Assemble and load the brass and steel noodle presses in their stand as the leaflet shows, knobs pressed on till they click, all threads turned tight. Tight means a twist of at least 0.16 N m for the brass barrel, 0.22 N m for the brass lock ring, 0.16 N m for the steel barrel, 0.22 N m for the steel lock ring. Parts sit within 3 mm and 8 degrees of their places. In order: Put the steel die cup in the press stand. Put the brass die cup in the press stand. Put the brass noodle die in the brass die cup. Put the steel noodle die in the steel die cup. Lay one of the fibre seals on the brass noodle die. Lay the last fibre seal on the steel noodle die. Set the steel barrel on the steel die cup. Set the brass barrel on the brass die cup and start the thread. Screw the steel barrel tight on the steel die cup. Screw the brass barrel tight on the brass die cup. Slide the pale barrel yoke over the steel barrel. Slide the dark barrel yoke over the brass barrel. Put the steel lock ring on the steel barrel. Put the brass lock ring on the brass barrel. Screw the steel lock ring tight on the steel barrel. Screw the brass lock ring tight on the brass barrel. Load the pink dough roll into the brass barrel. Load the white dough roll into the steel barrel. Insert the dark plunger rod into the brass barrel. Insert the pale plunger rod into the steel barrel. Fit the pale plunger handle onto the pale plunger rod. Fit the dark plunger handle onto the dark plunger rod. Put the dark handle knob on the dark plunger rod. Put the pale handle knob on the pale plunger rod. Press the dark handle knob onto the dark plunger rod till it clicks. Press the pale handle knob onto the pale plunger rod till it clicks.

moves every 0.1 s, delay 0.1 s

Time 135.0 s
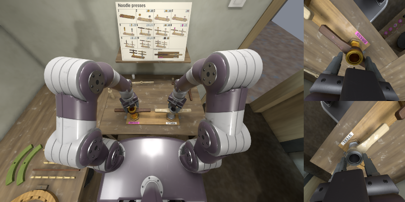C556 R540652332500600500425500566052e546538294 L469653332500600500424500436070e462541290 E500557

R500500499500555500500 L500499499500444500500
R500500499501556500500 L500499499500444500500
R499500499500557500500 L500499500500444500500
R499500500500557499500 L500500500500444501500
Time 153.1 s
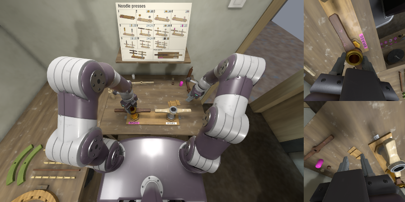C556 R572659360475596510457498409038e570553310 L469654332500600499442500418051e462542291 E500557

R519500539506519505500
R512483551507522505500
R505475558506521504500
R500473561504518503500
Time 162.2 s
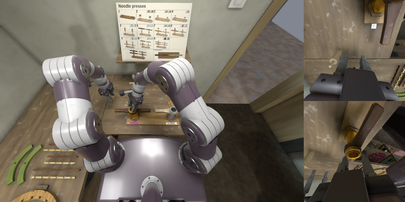C556 R469649330465591476556499417042e520552303 L429653355500600500481500402038e444550305 E500557

hold
R505488501501504500500 L504489497500496500500
R512477503501509500500 L509481495500492499500
R529471507500518501500 L517484494500490497500
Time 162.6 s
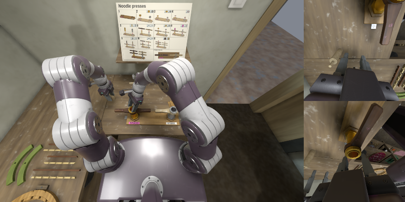C557 R470647331465591477554500416042e521551302 L430651355500600500484500401038e445549303 E500557

R545470513500526501507 L524495499499487495500
R555473517500532500500 L531507516499481491500
R559477518499535499500 L534516535501474487500
R561480519499538499500 L534520549503467484500
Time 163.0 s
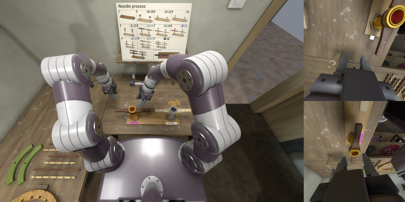C556 R486636336458590491522501402049e535541295 L439649357508600500504500400038e447549304 E500557

R562481519500540499500 L533521556506463482500
R563482518500540499500 L530520558509462483500
R564482518500540499500 L526518560512462484500
R565482518500540499500 L520516564515462485500
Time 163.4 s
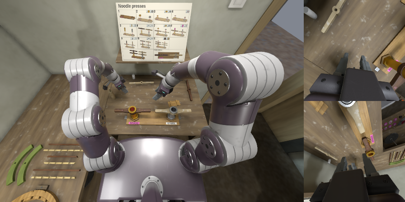C556 R512628344459590515465500406049e547534283 L452658379527595516553499415038e447560316 E500557

R565483518500540499500 L513515567517463486500
R566485518500538499500 L502511569519465488500
R565487517500536498500 L491508569520468491500
R561492515500531498500 L487508563516477494500
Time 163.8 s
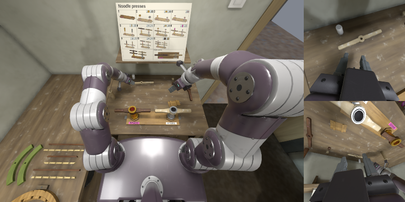C556 R539621353472590535420498440049e552531276 L458665408527582551589499454038e449574325 E500557

R552498513500525498500e504501504 L489510552511488497500e499541521
R536506508500518498500e506504508 L494511537507495499500e499533518
R521510504500511499500e504504508 L499512523e500526513
R509507501501505499500e502502506 L501506510
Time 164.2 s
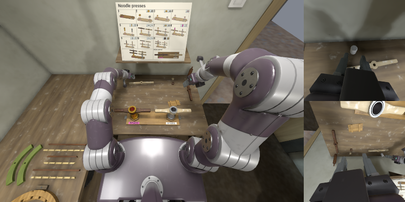C556 R559619358486590542404499471049e555532277 L454669428519571568597499474038e449590333 E500557

Re501500503 L500501503
hold
L499499499501500500500
hold
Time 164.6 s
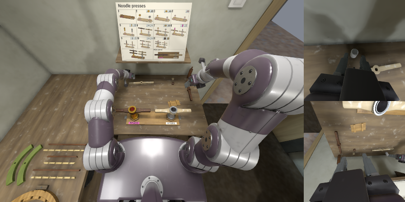C556 R563621359490590543403500478049e556532278 L454671433518570569597500475038e450593335 E500557

hold
hold
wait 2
L499499499
R499500499
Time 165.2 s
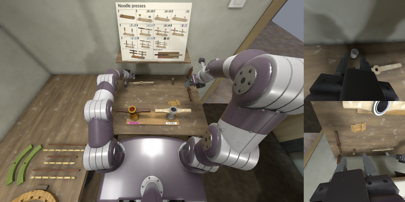C556 R563621359490590543403500478049e556532278 L454671433518569570597500475038e450593334 E500557

L499499499
hold
hold
hold
L502505504
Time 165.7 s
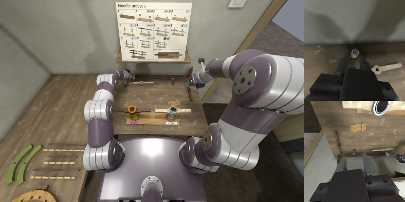C556 R562622359490590543403500478049e556532278 L454671433518569570597500475038e450594334 E500557

L504512508
L505514511
L504512511
L503508509
